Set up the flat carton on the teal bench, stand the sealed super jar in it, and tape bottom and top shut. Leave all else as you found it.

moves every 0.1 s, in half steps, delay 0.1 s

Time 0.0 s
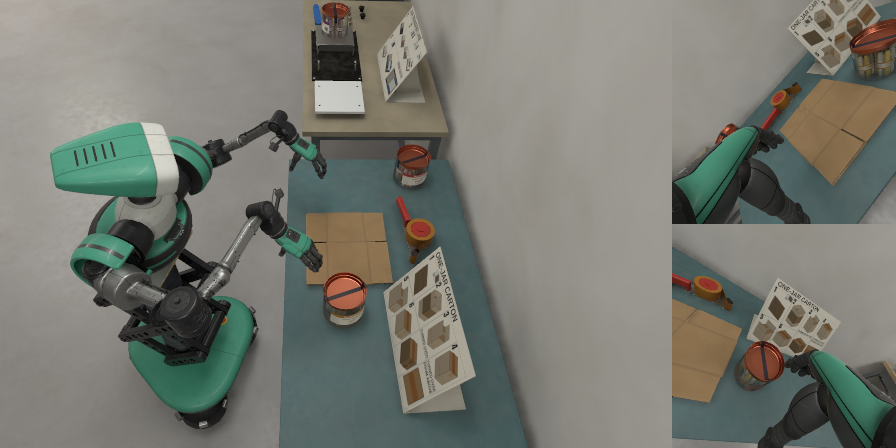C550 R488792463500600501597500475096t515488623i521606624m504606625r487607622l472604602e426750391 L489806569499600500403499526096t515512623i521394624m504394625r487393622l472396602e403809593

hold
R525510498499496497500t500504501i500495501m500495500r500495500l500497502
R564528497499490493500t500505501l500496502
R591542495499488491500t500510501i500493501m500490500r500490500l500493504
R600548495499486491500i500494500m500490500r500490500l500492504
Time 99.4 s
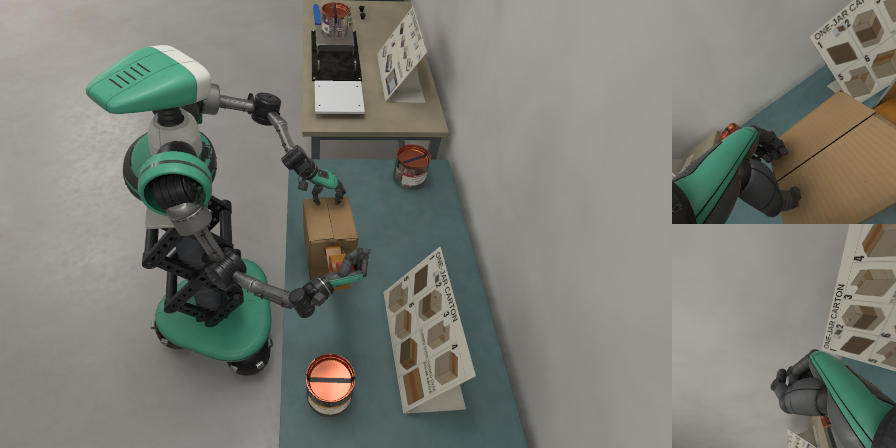C550 R530753448526448581594532490000t535566601i521542564m506540564r490537561l478534559e431805459 L509800528500600500401500487050t515483624i521419626m504417625r488415621l473413609e452764604

R496490535m500500499l500505487 Lt500506500
R499478523506500502500i500501500r500506490
R499470513506500502500l499507487
R498464510t499501500i500501499
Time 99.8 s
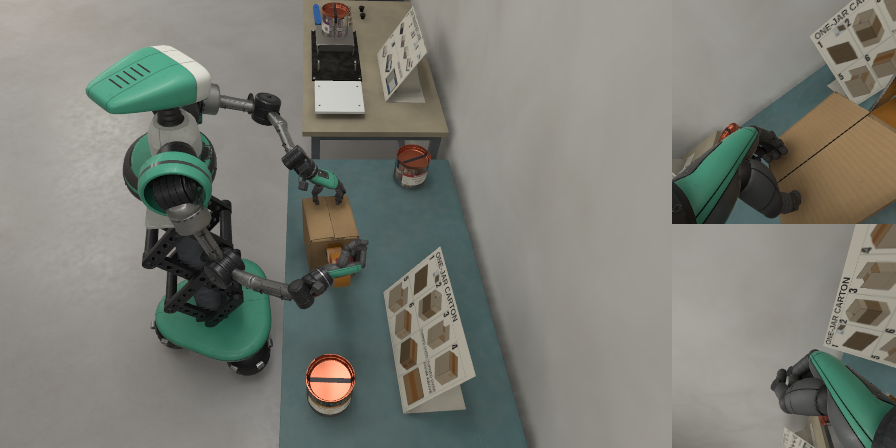C550 R529751453526450583594532489000t535566601i521542564m506540565r490537561l477534559e431805459 L509800528500600500401500487055t514487624i521417625m504417625r488415621l473413609e452764604

R499466508507500503500
R501466509507500503500m499500498
R501464509
R501464509508500501500i500500499r501506490
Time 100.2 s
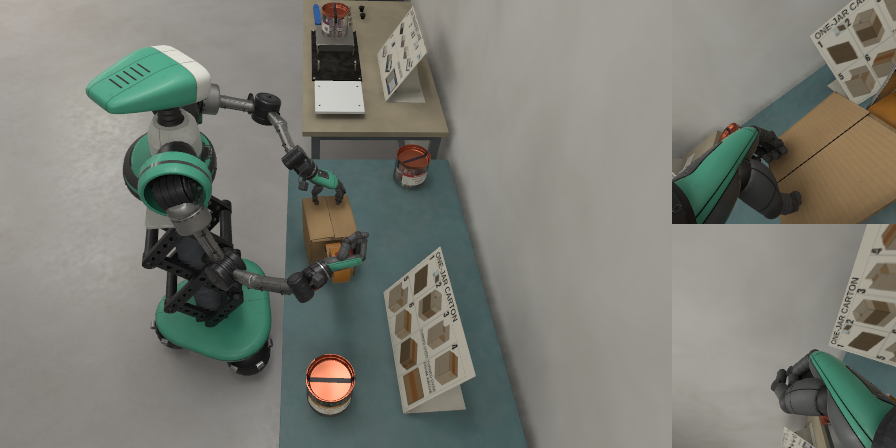C550 R529744454526452584594531489000t534566602i521542564m505540565r490537561l477534558e433804457 L509800528500600500401500487056t514488624i521417625m504417625r488415621l473413609e452764604

R499466513504500502500l500507486
R498468521499500502500
R497468527496500500500
R497470527494502499500r500506490l500507486
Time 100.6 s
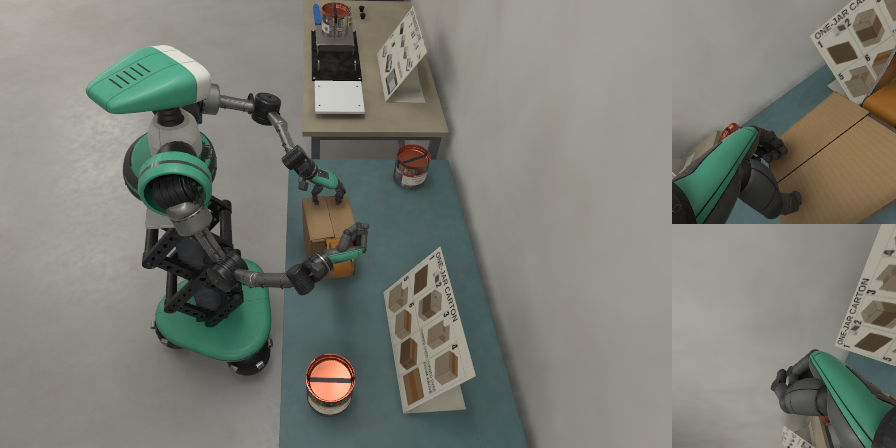C550 R528737458525456587595530488000t534566602i521542563m505540564r490537561l477534558e434802455 L509800528500600500401500487056t515488624i521417625m504417625r488415621l473413609e452764604

R497470527491502501500m501501498
R497470527489500500500t500500499r500506490l500507486
R495472526487500499500
R495476526487500499500m500501499
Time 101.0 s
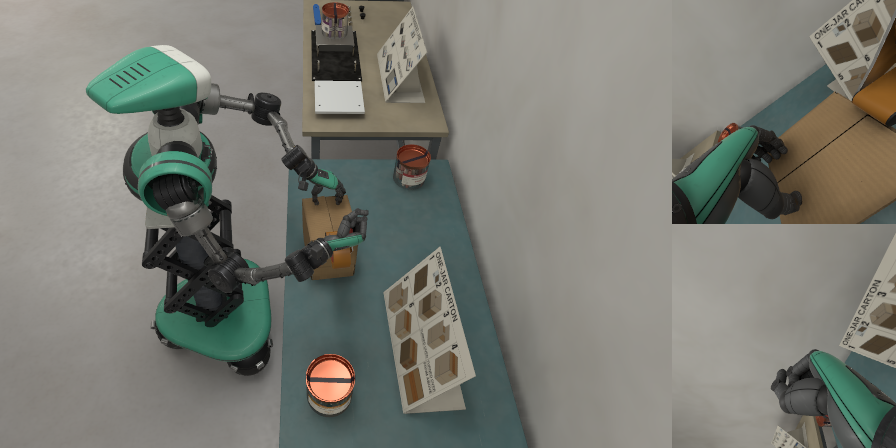C550 R528732463525463590595528485000t534565602i521542563m506540563r491537560l478534559e436800453 L509800528500600500401500487056t515488624i521417625m504417625r488415621l473413609e452764604

R496478529486500498500m500501500
R496484531486500498500
R495488533487500499500
R494490534487500501500i499499500r499506490l499507486
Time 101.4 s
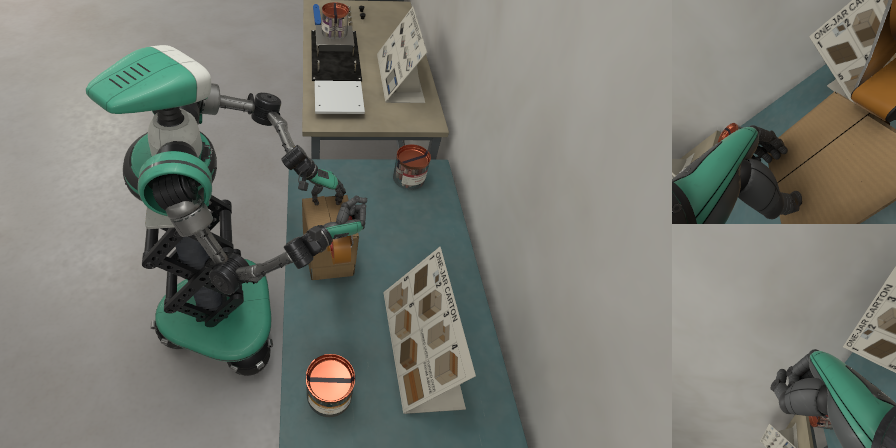C550 R527729469524472593595524482000t535565601i521542563m506541563r491537560l478534559e437799451 L509800528500600500401500487056t515488624i521417625m504417625r488415621l473413609e452764604

R494488534485500500500
R496488535486500498500m499500500
R496488535486500498500
R496490535486500498500t500501500i501500500l498506486
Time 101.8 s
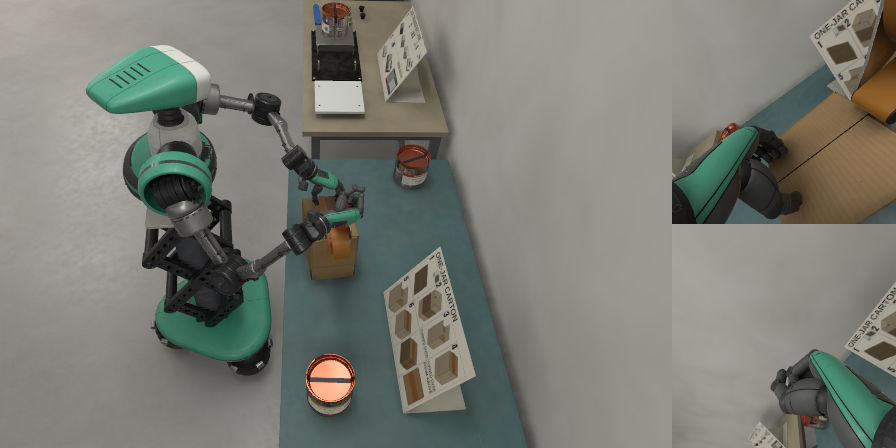C550 R526727477524481595596521480000t535565601i520542563m505541564r490537560l478534559e438797449 L509800528500600500401500487056t515488624i521417625m504417625r488415621l473413609e452764604

R494490534486500498500e512492497
R494490534486500498500r499506491
R494492534487500501500m501500500
R495498533487502501500l499507486
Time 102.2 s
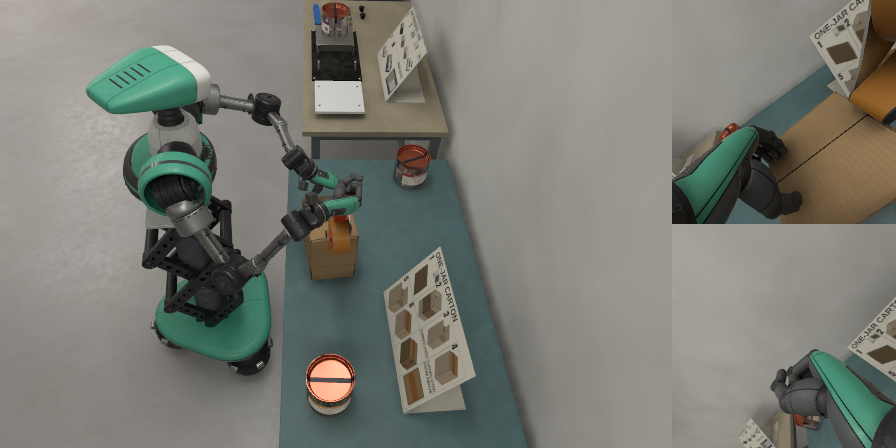C550 R524726485524491597596518478000t535565602i521542563m505541564r490537560l478534558e440796448 L509800528500600500401500487056t515488624i521417625m504417625r488415621l473413609e452764604

R495506533487500499500
R496508535487500499500
R496510535487500499500m500499500
R494510534486500498500t499501500l499507486
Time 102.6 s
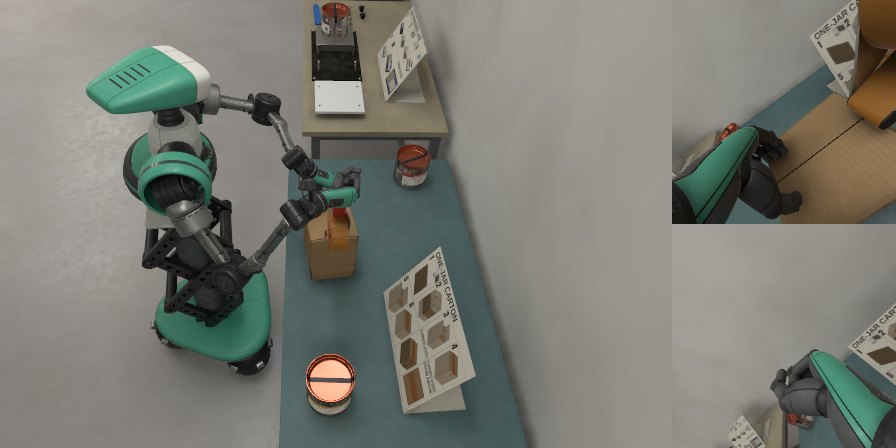C550 R524727492524498597596515476000t535565602i521542563m506540564r490537560l478534558e440796448 L509800528500600500401500487056t515488624i521417625m504417625r488415621l473413609e452764604

R495510533486500498500
R495508533487500499500
R495510533487500501500m500501500 Lt500502500
R496510535487500501500
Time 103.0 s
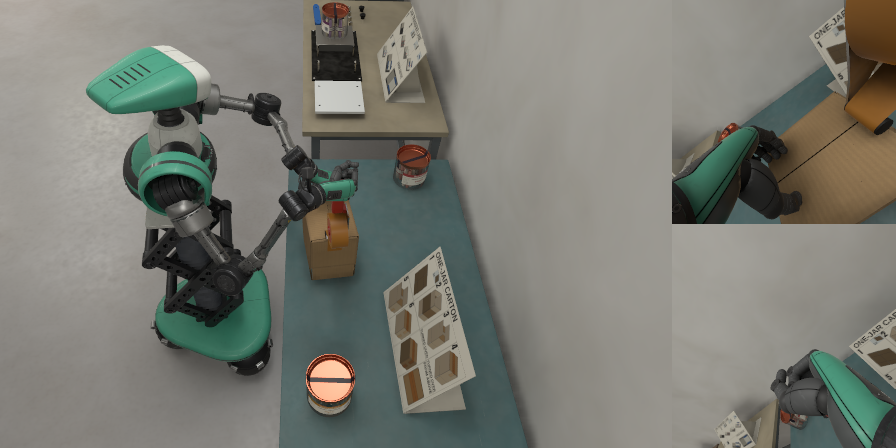C550 R522730499524506597596512475000t535565602i521542563m506540564r490537560l478534559e440795448 L508801528500600500401500487057t515488624i521416625m504417625r488415621l473413609e452764604

R495510537487500499500
R496512540489500500500
R496514540491500501500t499501499
R497514542492500499500
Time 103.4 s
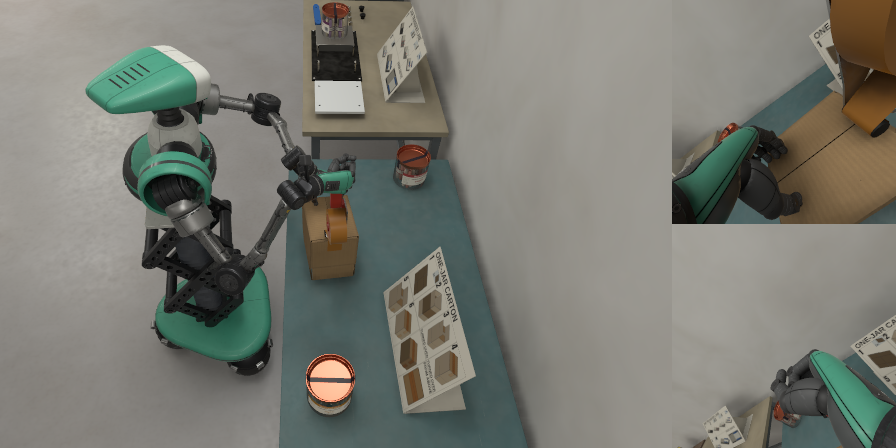C550 R521731506524515596596508474000t535565602i521542563m506540564r490537560l478534558e443793447 L508801528500600500401500487058t515489624i521416625m504416625r488415621l473413609e452764604

R496514544494500499500
R498514545496500500500
R499514543496500500500
R497514542496500500500t500501499
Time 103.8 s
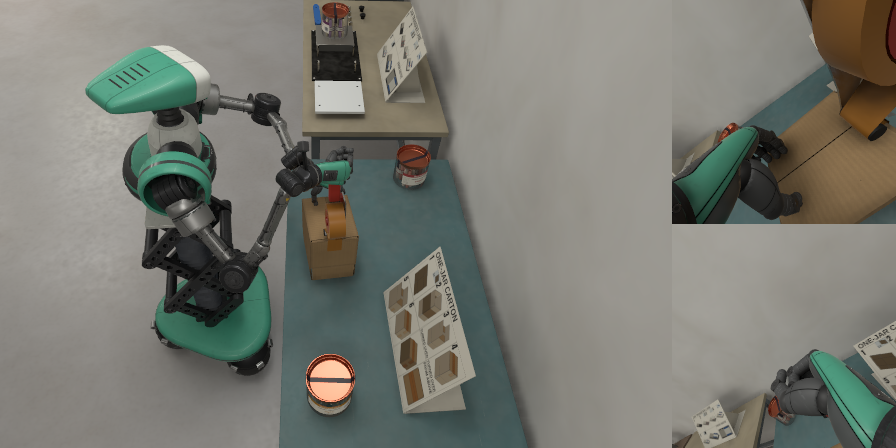C550 R520732515525523594596505474000t534565602i521542563m506540564r490537560l478534558e446791448 L508801528500600500401500487058t515489624i521416625m504416625r488415621l473413609e452764604

R496514544498500499500
R496512544500500500500m499500500
R498512536502500501500
R500510520504500500500
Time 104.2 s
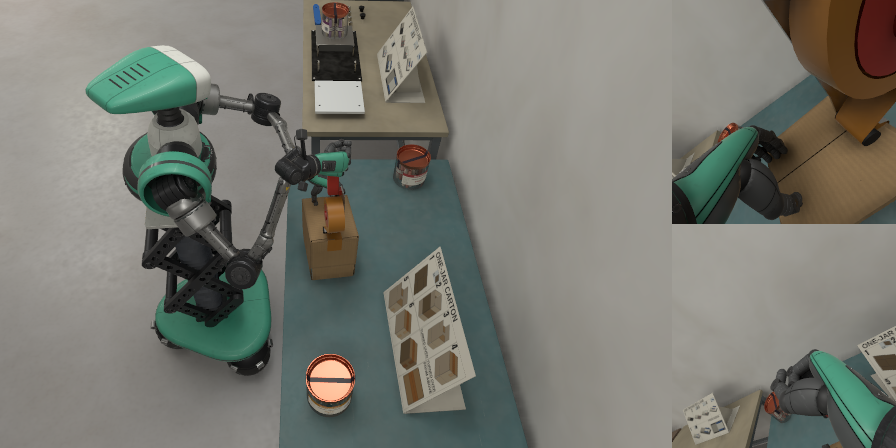C550 R518733523525530592596502474000t535565602i521542563m505540564r490537560l478534558e449790451 L508801528500600500401500487058t515489624i521416625m504416625r488415621l473413609e452764604

Rr499507492
Rm500500499
hold
L497486501500498500500
Rt499501499m501500500 L492458503500492500500
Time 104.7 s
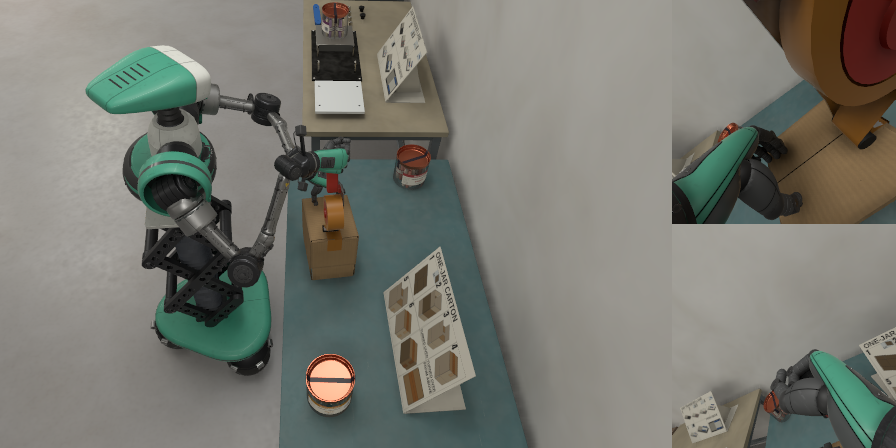C550 R518734525525530592596501473000t535565602i521542564m505540564r490537560l478534558e449790451 L508801528500600500401500487058t515489624i521416625m504416625r488415621l473413609e452764604

Ri499501500 L482448497500494496500t500501500i500499500
Rr500506491 L469468487500508485500
L459492478499518476500i500500501r500501500l500501500e495500522
L456504475498524473500i500501500e492504523
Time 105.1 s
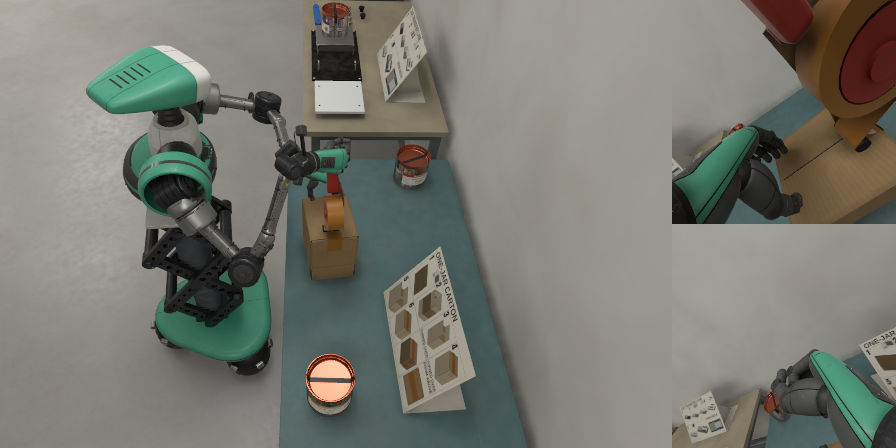C550 R518734525525530592596502474000t534566601i520543564m506540564r490537560l478534558e450790451 L503793526508600500401508488059t515490624i521416625m504416625r488415621l473413609e452762606

L455506474498524473500i500501500e491506520
Ri501499500 L455508474498524473500
Rt500501500 L455510474498524473500t500499500m500501500
Rr499506491 L453510473500524474500
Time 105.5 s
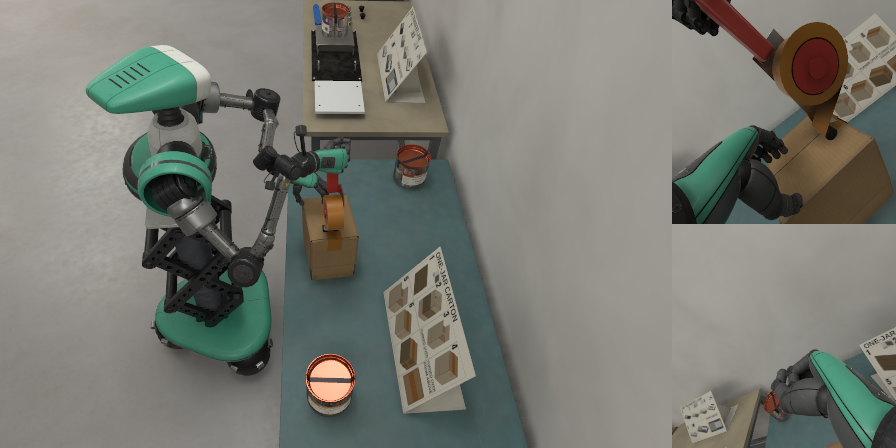C550 R518734525525530592596502474000t535566601i521542564m506540564r490537560l478534558e449790451 L493794519531595495405531508059t515490624i521417626m504416625r488416621l473414609e451764610

L456512475500524474500
L464518478499522476500
L475528487498514484500e495508507
Rm499500499 L488540493
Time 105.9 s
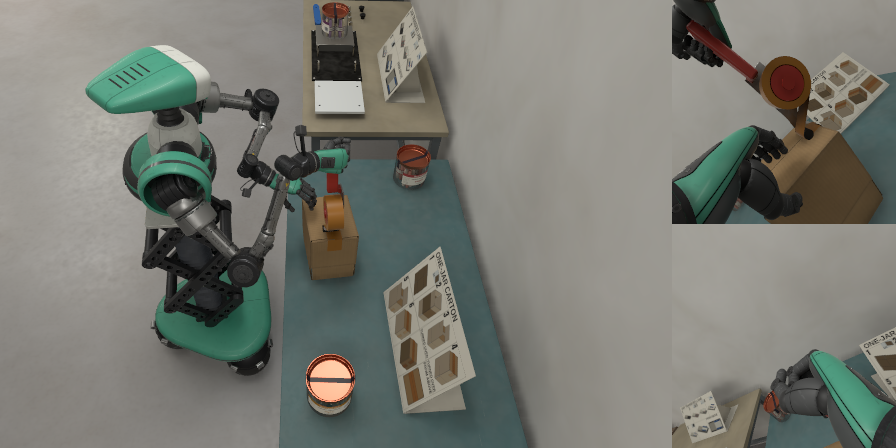C550 R518734525525530592596502474000t535566602i521542564m506540564r490537560l478534558e449790451 L486797515544589489414546521058t515490624i521417626m504417626r488416621l473414609e449766611

L497550497500502500500
Rt499500500 L500554500
R501510513506500501500 L500542500
R497514532502500501500 L500524500m500501500
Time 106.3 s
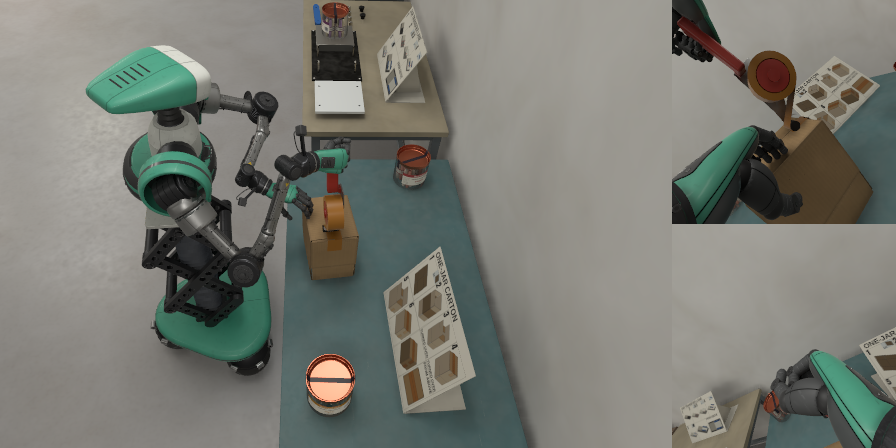C550 R518734525525530592596501473000t535565602i521542564m505540564r490537560l478534558e450790451 L485806514546588488415548522060t515490624i521416626m504414625r488416621l473414609e448770611

R496518544498498499500 L502520501i500502500m500504501
R498520549498498499500t499501499m501500500 Lm500506501
R498520549498500499500 Li500504500m500507501
R497520549500500500500 Li500505500m501508501
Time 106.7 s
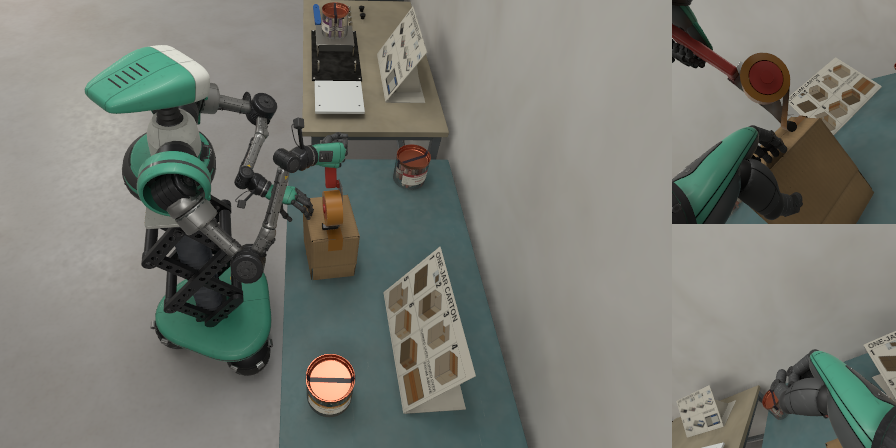C550 R516736534524537590597498475000t535565602i521542564m505540564r490537560l478534558e453788455 L485806514548587488416549521062t515489624i521414625m503412624r488416621l473414609e447770611

R496520550500498500500 Lm501509501
R496518550500498500500 Li500506500m501510501
R497518549502500501500r500506490 Lm501511501
R497518549502500501500 Lm501512501
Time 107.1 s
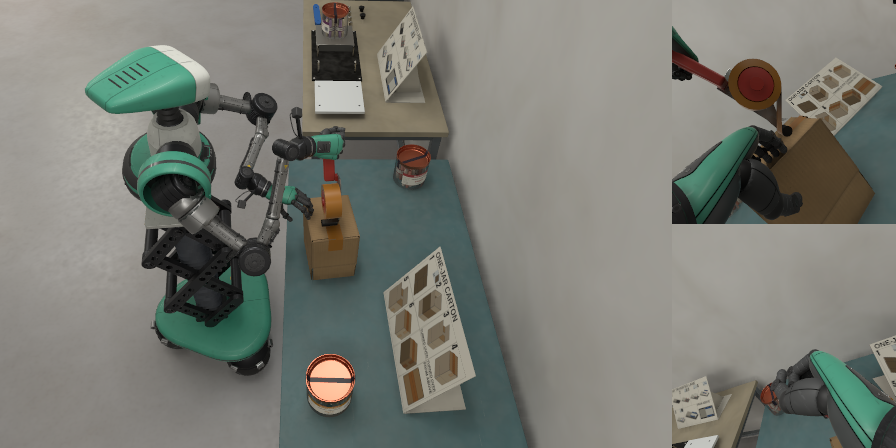C550 R514739544524544587597495476000t534565602i521542564m506540564r490537560l478534558e457787461 L485806515548587488416550521061t515489624i521415625m504412625r488416621l473414609e447770611

R496518550500498500500i499501499 Li500506500
R496518550501498498500 Lm501513500
R496518550501498498500
R496518550500500500500m499500499 Lm501513500
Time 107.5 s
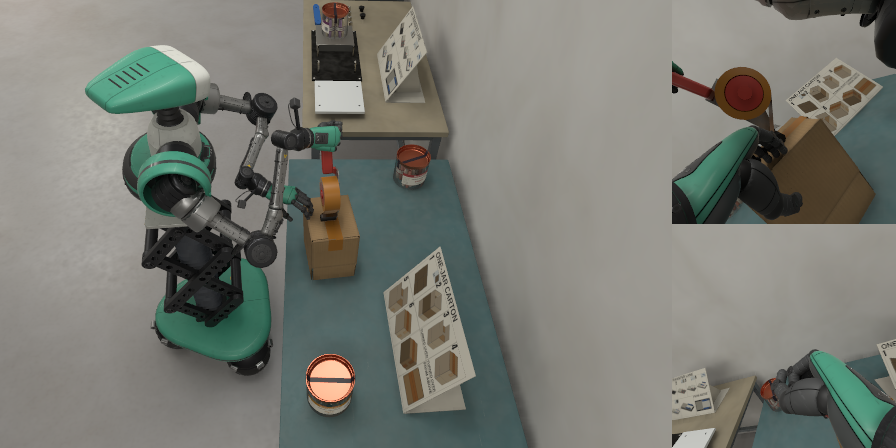C550 R513741554524549584597492477000t534565602i520542563m506540564r490537560l478534558e460785467 L485806515548587488416550521059t515489624i521417625m504414625r488416621l473414609e447770611

R496516550500500500500 Lm501514500
R494516550500498500500t500501500i501500500e504498526
R495518548500498500500m500501499
R496520544498500499500 Lm500514499
